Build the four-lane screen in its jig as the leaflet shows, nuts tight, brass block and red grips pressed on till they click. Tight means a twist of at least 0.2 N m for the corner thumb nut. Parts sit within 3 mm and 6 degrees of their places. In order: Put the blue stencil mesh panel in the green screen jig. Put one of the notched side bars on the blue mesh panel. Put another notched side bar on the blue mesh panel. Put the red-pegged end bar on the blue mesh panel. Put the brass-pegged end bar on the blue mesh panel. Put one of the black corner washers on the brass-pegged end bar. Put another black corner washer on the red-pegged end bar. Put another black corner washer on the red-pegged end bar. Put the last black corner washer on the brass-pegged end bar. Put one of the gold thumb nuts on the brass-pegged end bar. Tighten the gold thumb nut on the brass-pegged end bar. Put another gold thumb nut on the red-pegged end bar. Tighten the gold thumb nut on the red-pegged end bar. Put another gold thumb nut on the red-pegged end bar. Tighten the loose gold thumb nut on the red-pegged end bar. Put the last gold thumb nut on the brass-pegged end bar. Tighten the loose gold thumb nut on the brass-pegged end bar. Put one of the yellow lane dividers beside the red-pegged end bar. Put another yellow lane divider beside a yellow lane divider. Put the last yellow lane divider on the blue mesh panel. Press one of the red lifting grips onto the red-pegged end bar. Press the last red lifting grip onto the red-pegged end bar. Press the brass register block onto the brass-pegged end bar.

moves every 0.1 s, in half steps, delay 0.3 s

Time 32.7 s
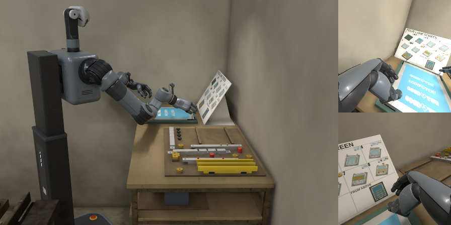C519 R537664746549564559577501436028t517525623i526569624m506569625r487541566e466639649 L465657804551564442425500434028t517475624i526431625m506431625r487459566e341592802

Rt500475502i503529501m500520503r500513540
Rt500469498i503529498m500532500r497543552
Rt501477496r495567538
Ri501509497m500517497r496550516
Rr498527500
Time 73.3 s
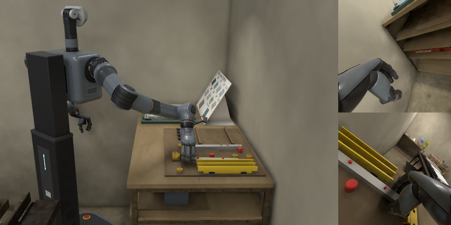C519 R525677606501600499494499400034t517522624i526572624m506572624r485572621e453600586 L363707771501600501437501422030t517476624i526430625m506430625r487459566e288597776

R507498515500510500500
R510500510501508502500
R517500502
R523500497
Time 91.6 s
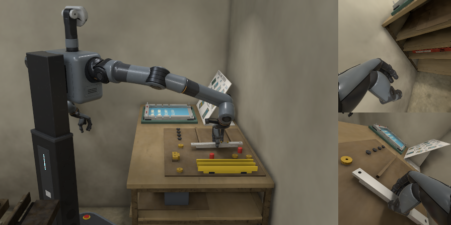C519 R561673641500600500498500600018t517528623i525562625m506562625r486562621e487586617 L363707771501600501437501422030t517476624i526430625m506430625r487459566e289597776

hold
B500500501
Rt503529489r500497499 B500500511
B500500528
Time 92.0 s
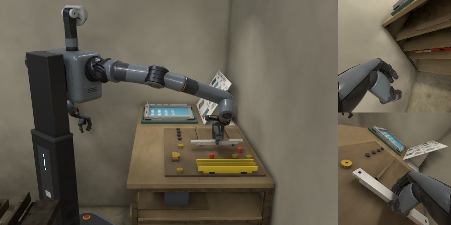C519 R561670641500600500498500600018t517528623i525562625m506562625r486562621e486584616 L363708771501600501437501422030t517476624i526430625m506430625r487459566e289597776

R499498506 L498500501 B500500547
B500500558
L496502501 B500500562
R498498501 B500500557
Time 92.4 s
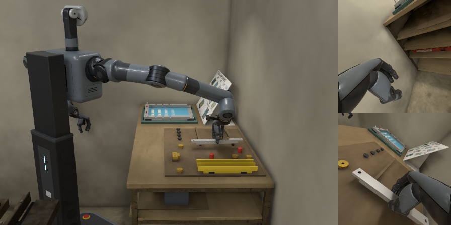C519 R562670646500600500495500600018t517528623i525562625m506562625r486562621e488585620 L360707771501600501440501420030t517476624i526430625m506430625r487459566e285597774

B500500546
L502498499 B500500528
R502498496 L503498500
R502498493
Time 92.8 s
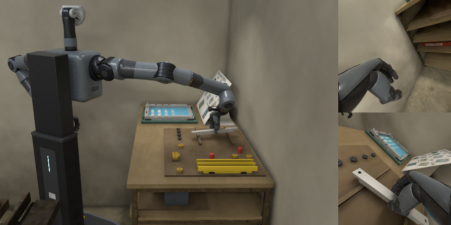C519 R563670683500600500477500597018t517528623i525562625m506562625r486562621e495585642 L342708768501600501455501411030t517476624i526430625m506430625r487459566e269597757

hold
hold
R498498501
hold
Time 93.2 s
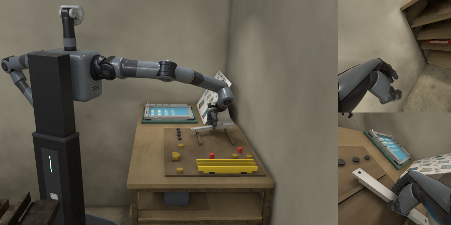C519 R562670692500600500472500596018t517528623i525562625m506562625r486562621e497584649 L338707767501600501460501408030t517476624i526430625m506430625r487459566e264597752

hold
hold
R487496513500508500500
R472490532500518500500
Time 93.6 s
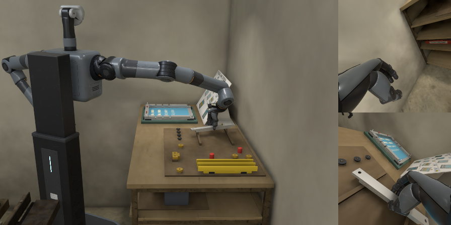C519 R562670691500600500472500596018t517528623i525562625m506562625r486562621e497584648 L338707767501600501459501409030t517476624i526430625m506430625r487459566e265597752

R455478556500532500500
R444468575500546500500
R448472577500550500500
R460480572500550500500
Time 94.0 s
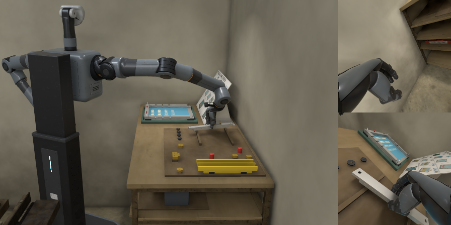C519 R559669696500600500482500598018t517528623i525562625m506562625r486562621e496580646 L338707767500600501460501409030t517476624i526430625m506430625r487459566e265597752

R470484565500546500500
R478486553502536499500
R487490541502528499500
R489494534500526500500 L500500500
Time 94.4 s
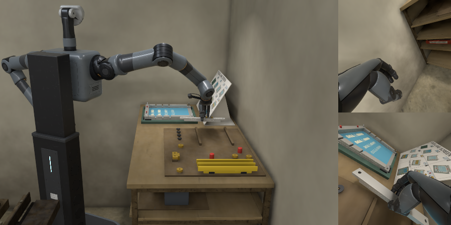C519 R549663713500600499519501598018t517528623i525562625m506562625r486562621e492565644 L338708767501600501460501409030t517476624i526430625m506430625r487459566e265597752

R489494534502524499500
R487492538502524499500
R484494541501526502500
R483494549501532502500
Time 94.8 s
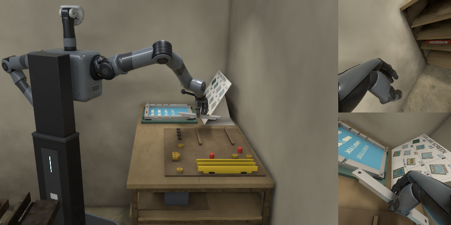C519 R545662723500600500541500591018t517528623i525562625m506562625r486562621e491561644 L338707767501600501460501409030t517476624i526430625m506430625r487459566e265597752

R485496555502540499500
R489492563503544498500
R487494577502552499500
R483494595502562499500t502529489i499481492r500498500
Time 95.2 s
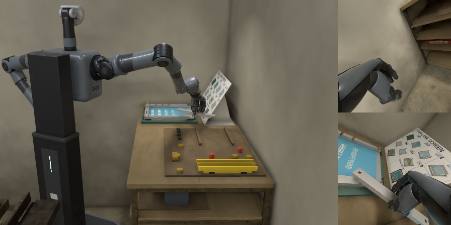C519 R542661731499600500558501581018t517528623i525562625m506562625r486562621e492565644 L338707767501600501460501409030t517476624i526430625m506430625r487459566e265597752

R485496609500568500500
R486498618500570500500e508626629
R488502617499562498500t504529489i499482493r500495499e493594646
R492506606499550498500e481564643
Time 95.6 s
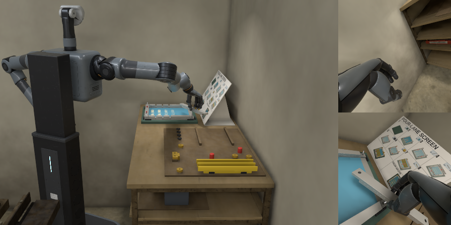C519 R539660752499600501590500544018t516528623i525562625m506563625r486563622e497594653 L338707767501600501460501409030t517476624i526430625m506430625r487459566e265597752

R496512575499534498500e478538607
R500516538499520498500e483520562
R503514510500510500500e491508525
hold
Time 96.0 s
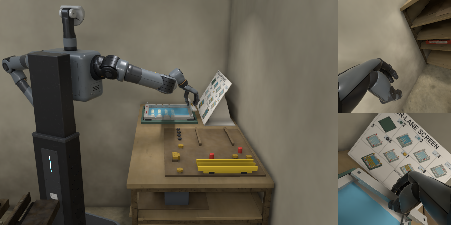C519 R537661773499600501600501509018t516528623i525562625m506563625r486563622e495607677 L338708767501600501460501409030t517476624i526430625m506430625r487459566e265597752

R500500497
hold
hold
hold
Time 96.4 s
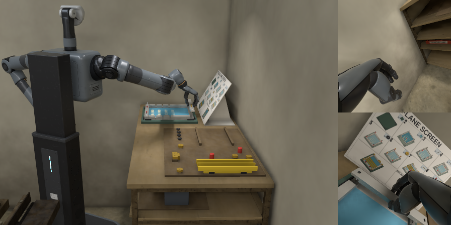C519 R538664775500600501600500502018t516528623i525562625m506563625r486563622e493610685 L338707767501600501460501409030t517476624i526430625m506430625r487459566e265597752

R498498501
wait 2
R500500500502500499500
R498504501500500497500
R500508500500500497500
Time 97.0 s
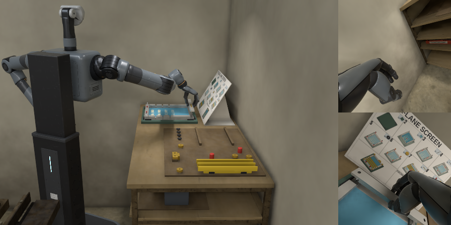C519 R538664775500600501600500502018t516528623i525562625m506563625r486563622e493610685 L338707767501600501460501409030t517476624i526430625m506430625r487459566e265597752

R500512503502500496500
R500514500
R500514500
R500510500
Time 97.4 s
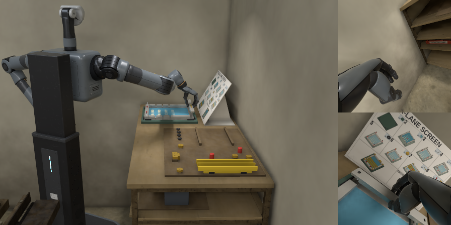C519 R538665776501600501600499502018t516528623i525562625m506563625r486563622e493611685 L338707767501600501460501409030t517476624i526430625m506430625r487459566e265597752

R498506501
hold
Rt505529489r500494498
hold
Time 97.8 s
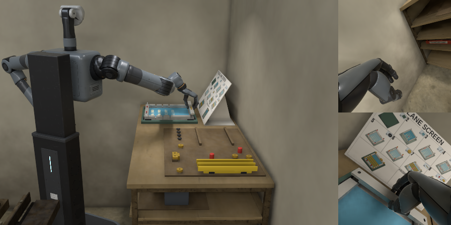C519 R538668776502600502600498502018t516528623i525562625m506563625r486563622e492612685 L338707767501600501460501409030t517476624i526430625m506430625r487459566e265597752

hold
hold
hold
hold
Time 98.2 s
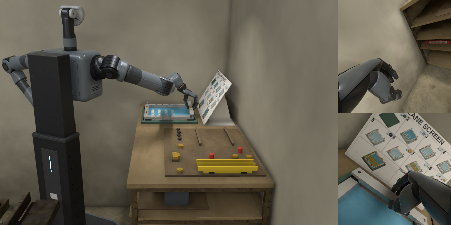C519 R538668776502600502600498502018t517528623i525562625m506562625r486562622e492612685 L338707767501600501460501409030t517476624i526430625m506430625r487459566e265597752

R499498498
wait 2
R499504498
R499512498
R500520500
R500520500
R500514500
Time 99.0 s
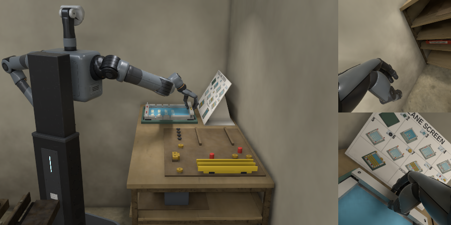C519 R538669776502600502600498502018t517528623i525562625m506562625r486562622e492612685 L338707767501600501460501409030t517476624i526430625m506430625r487459566e265597752

R499508498
R499504498
hold
hold
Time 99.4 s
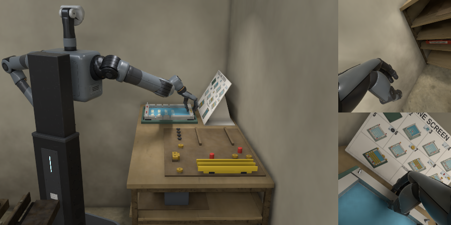C519 R538673776502600502600498502018t517527623i525562625m506562625r486562621e491614686 L338707767501600501460501409030t517476624i526430625m506430625r487459566e265597752

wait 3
Rt503522493i499487495m500494497r500497499
R500498500t501508498i500495499m500498499r500499500
Rt500499500i500501500m500501500r500501500
Rt500499500i500501500m500501500r500501500
Rt500499500i500502500m500502500r500502500
Rt500498500i500502500m500502500r500503500
Rt500495500i501507500m500506500r499507500
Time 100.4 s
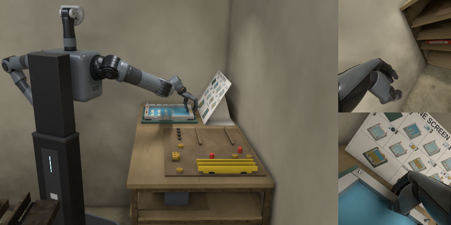C519 R538673776502600502600498502020t517526624i525563625m506563625r486563622e491614686 L338707767501600501460501409030t517476624i526430625m506430625r487459566e265597752

R500498500t500493500i501509500m500508500r499509499
R500486500t500496500
R500474500t500499500
R500466500t500501500r500501500
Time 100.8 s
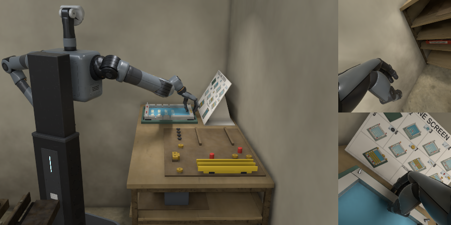C519 R538673776502600502600497502029t517522624i525568625m506568625r486568622e491614686 L338707767501600501460501409030t517476624i526430625m506430625r487459566e265597752

R500466500
R500480500
R500494500
hold
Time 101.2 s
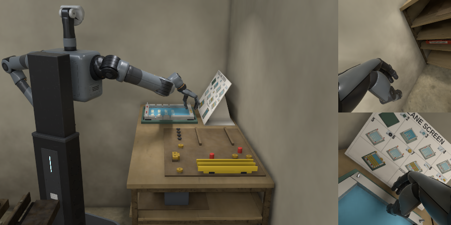C519 R538667776503600502600497502037t517520624i526574625m506573625r485573621e492613685 L338707767501600501460501409030t517476624i526430625m506430625r487459566e265597752

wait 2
Rt500497501i500504501m500502500r500499500
Rt500487501i501515501m500511501r501489495
Rt500477500i502522500m500523501r502471477
Rt500473498i503527497m500527500r502468457
Rt500479497m500523498r501481458
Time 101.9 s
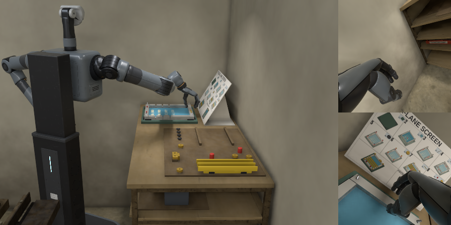C519 R538666776502600502600497502038t517519624i526574626m506573625r485573621e492612685 L338707767501600501460501409030t517476624i526430625m506430625r487459566e265597752

Rr500495471
Rm500506499r500499489
Rr500500494
hold
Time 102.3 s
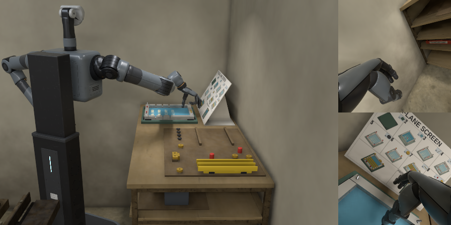C519 R538666776502600502600498502094t517492623i529603624m506601625r487540581e492612685 L338707767501600501460501409030t517476624i526430625m506430625r487459566e265597752

hold
hold
hold
hold
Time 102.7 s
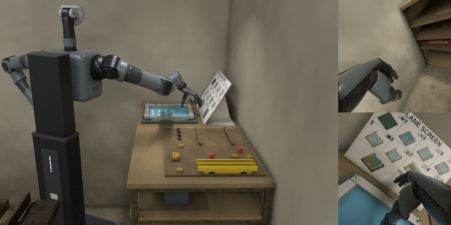C519 R538666776502600502600498502096t517488622i529606623m506607624r487540567e492612685 L338707767501600501460501409030t517476624i526430625m506430625r487459566e265597752

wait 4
R495496484500498500500t500508501i499494501m500497500
R487492464500494500500t500514501i499488501m500492500
R482486435500490500500t500517501i499485501m500488500e520476425
R475480410498488501500t500514500i499487500m500488500e522458399
R468480395498484501500t500514500i499487500m500488500e516440382
R464486391498480501500t500512500i499488500m500488500
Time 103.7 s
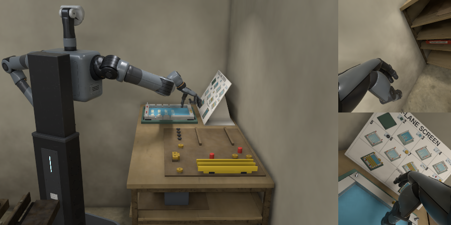C519 R536665773503600502600497504090t517495623i528599624m506604624r487540567e494611680 L338708767501600501460501409030t517476624i526430625m506430625r487459566e265597752

R463490389498478501500t500506500i499495500m500488500
R463492389500478503500t500504500i500495500m500488500
R466496399500480503500i500498500m500499500
R466500412497480502500t501512499i499493499m500498499r500500498
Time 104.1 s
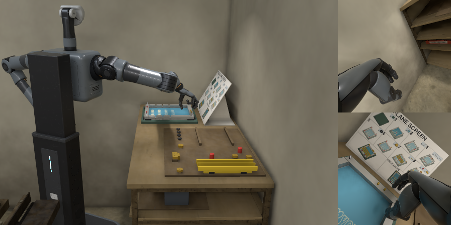C519 R530661751503600502599497516056t517512623i527582625m506588624r487540567e497599656 L338707767501600501460501409030t517476624i526430625m506430625r487459566e265597752

R466506412497480502500t500501500i500498500m500498500r500500499e451320529
R464512401497480502500t500506500i500496500m500493500r500500499e444358529
R470522398500484503500t500495501i500502501m500497501r500500501
R474542413498486504500i500501500
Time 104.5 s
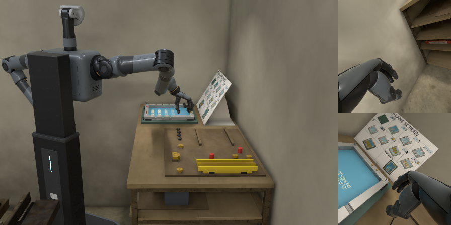C519 R522660729503600502595497532044t517518623i526577624m506581624r487540567e492565643 L338707766501600501459501409030t517476624i526430625m506430625r487459566e265597752

R484552438498490504500t500496500m500501500
R495546471500494503500
R501532494
hold
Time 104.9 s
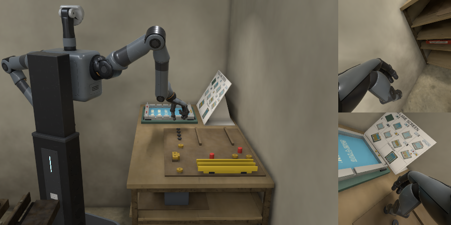C519 R515666710501600500589499545041t517519624i526576625m506576625r487540566e484546646 L338708767501600501460501409030t517476624i526430625m506430625r487459566e265597752

hold
hold
hold
hold
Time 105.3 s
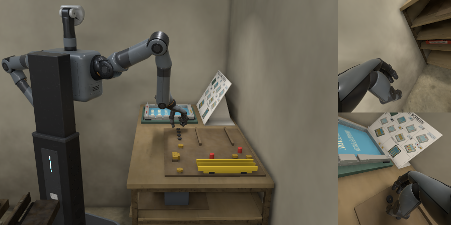C519 R514673706500600500588500547043t517517623i526576624m506576625r487540567e486551644 L338707767501600501460501409030t517476624i526430625m506430625r487459566e265597752

L500500500
hold
hold
R500510500t500505500i500496500m500495500
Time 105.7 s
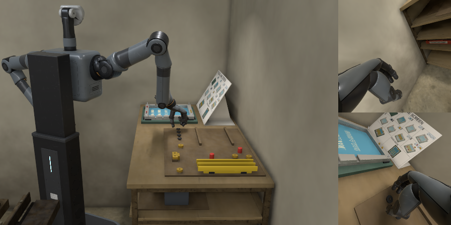C519 R514673706500600500588500547043t517517623i526576624m506576625r487540567e486551644 L338707767501600501460501409030t517476624i526430625m506430625r487459566e265597752

R501522502t500511500i499490500m500489500
R501526502t500512500i499489500m500488500
R500524500t500511500i499489500m500490500
R500514500t500503500i500495500
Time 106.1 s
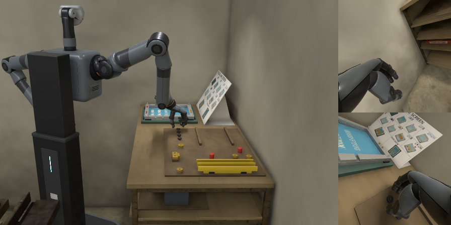C519 R514674706500600500588500547038t517519623i526574624m506574625r487540567e487552644 L338708767501600501460501409030t517476624i526430625m506430625r487459566e265597752

Rt500502500i500496500m500497500
Ri500500499m500499499
Rt500506498i500498499m500497498r500500498
Rt501511497i500496499m500496498r500500497
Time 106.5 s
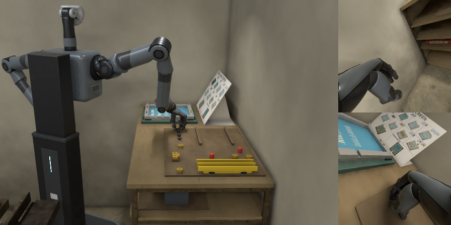C519 R514678706500600500588500547017t517529624i525563625m506562625r487540567e489557643 L338707767501600501460501409030t517476624i526430625m506430625r487459566e265597752

hold
Ri500495499m500494498r500500497
Rr500500497
Rt501509497
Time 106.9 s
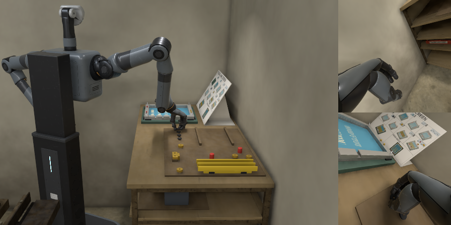C519 R514678706500600500588500547014t517531623i525562624m506562624r487540564e489557643 L338707767501600501460501409030t517476624i526430625m506430625r487459566e265597752

Rr500500497
hold
hold
R500482500i500495499r500501498
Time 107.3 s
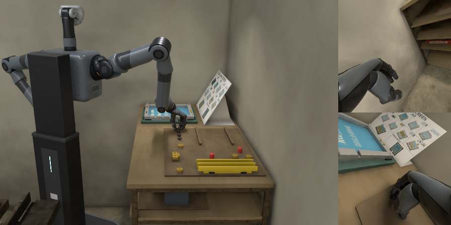C519 R514678706500600500588500547014t517531623i525561624m506562624r487540561e489557643 L338707767501600501460501409030t517476624i526430625m506430625r487459566e265597752

R501462504
R506440526
R511430553500498500500r500501499
R517444583t500506499i500497499m500496499r500501499
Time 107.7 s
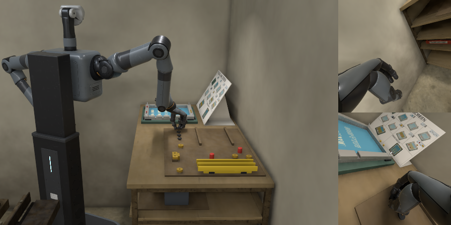C519 R514676706500600500588500547014t517531623i525561624m506562624r487541559e488556643 L338707767501600501460501409030t517476624i526430625m506430625r487459566e265597752

R525466608r500501499
R531482616r500501499
R534490616t501509498m500495498
R531494616t501510498i500497499
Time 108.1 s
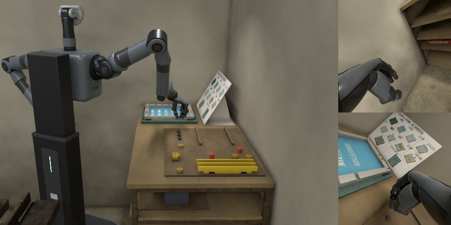C519 R517663720500600500588499548014t517531623i525561624m506562624r487542557e486549645 L338708767501600501460501409030t517476624i526430625m506430625r487459566e265597752

R528498618500502497500i500496499
R524500624e516624587
R523500625t501508498
R525500625t501507498i500497499
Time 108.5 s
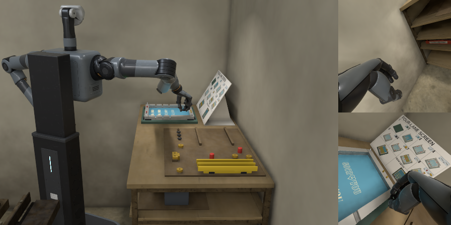C519 R524661745499600500588500547014t517531623i525561624m506562625r486543556e495581645 L338707766501600501460501409030t517476624i526430625m506430625r487459566e265597752

R527502621502500499500t501506498i500498499m500496498
R527502621
R526502620m500497499
R524504611t500508498i500497499m500496499e465506623
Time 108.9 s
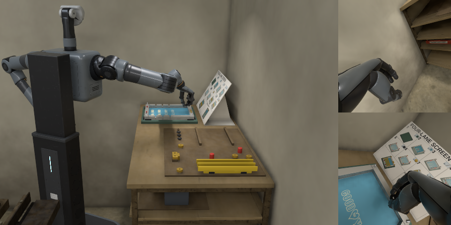C519 R531661775499600500589501547014t517531623i525561624m506562624r486543556e496606673 L338707767501600501460501409030t517476624i526430625m506430625r487459566e265597752

R520506596t500510497i500496499m500495498e461496608
R516512562m500494498
R510518528i500495499m500493498
R506512508 L502498499
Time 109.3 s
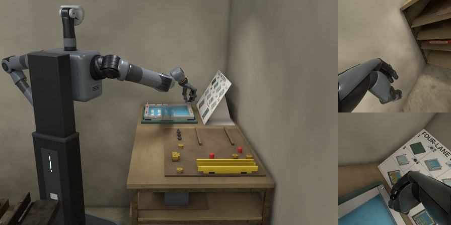C519 R536662796498600500588501547014t517531623i525561624m506562625r486543556e491609694 L338707767501600501460501409030t517476624i526430625m506430625r487459566e265597752

Rt501510498
hold
Rt501509498i500497499m500494497
Rt501508498m500495498
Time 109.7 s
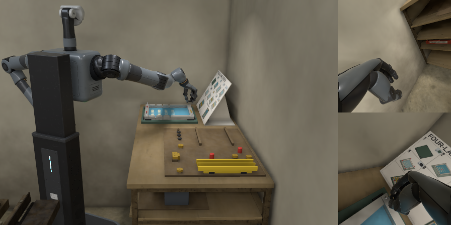C519 R537665802499600500589500546013t517531623i525561624m506562625r486543556e486609705 L338707767501600501460501409030t517476624i526430625m506430625r487459566e265597752

R498500501t501506498i500498499m500496498 L499500498
hold
Rt501505499i500499500r500500501
Rt501508498i500498499
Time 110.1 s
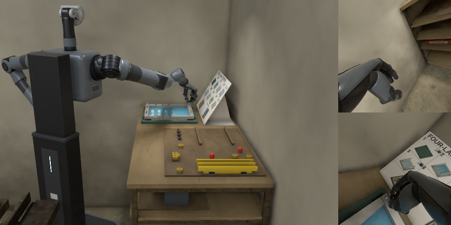C519 R537665802500600501589500546014t517531623i525561624m506561625r486543556e486609705 L338707767501600501460501409030t517476624i526430625m506430625r487459566e265597752

R498502504t501510498i500496499m500495498
R498502507
R495504509t500509498r500500499
R494504512t500508498i500497499
